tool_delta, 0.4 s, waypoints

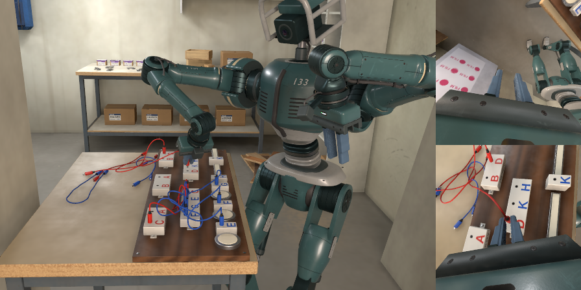R -88 490 1301, -25 79 56, 91 0 41, 11. L 268 290 826, 24 97 11, -43 1 90, 26. Base. Camera 1432, 1 31 95, 100 -3 0

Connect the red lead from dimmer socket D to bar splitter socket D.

R498500502500500500496 L500500500 B500500500
